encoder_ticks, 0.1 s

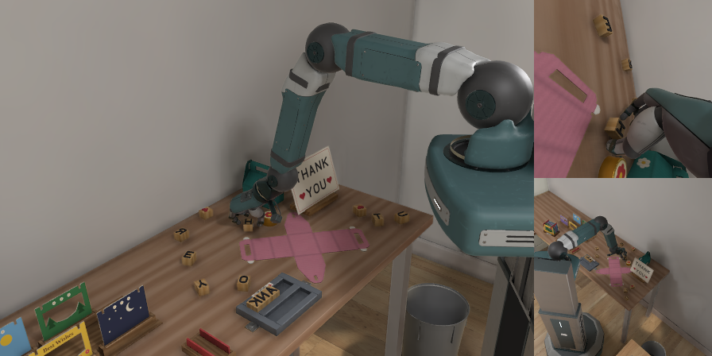R joints 38 78 85 -29 -41, 537 -391 24, -5 -46 -89, 99 -12 1, 28, tips 15 17 124, 15 77 126, 7 43 72. Torso joints 829. Base. Camera 347 900 811, 9 -89 -45, -100 -9 -3
2485,2939,3018,1721,1586,28,15,17,124,15,77,126,7,43,72,829,0,0,2048

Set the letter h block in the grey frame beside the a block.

2498,2930,2983,1829,1808,28,15,17,124,15,77,126,7,44,73,829,0,0,2048
